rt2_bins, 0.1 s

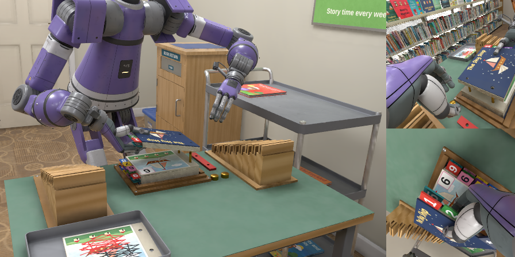R 361 -129 132, 34 94 2, 6 0 -100, 13, tips 15 34 124, 21 62 125, 4 62 125, -12 60 121. L 411 108 175, -9 -39 -92, -67 71 -23, 34, tips 15 -22 124, 21 -71 125, 4 -71 126, -12 -72 122. Base. Camera 1292 -787 538, -70 64 -31, 66 75 4

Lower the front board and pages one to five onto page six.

0 128 128 128 128 128 128 255 128 128 128 128 128 128 128 128 128 128 128 128 126 129 126 136 123 107 163 128 128 128 128 128 128 128 128 128 128 128 128 128 128 128
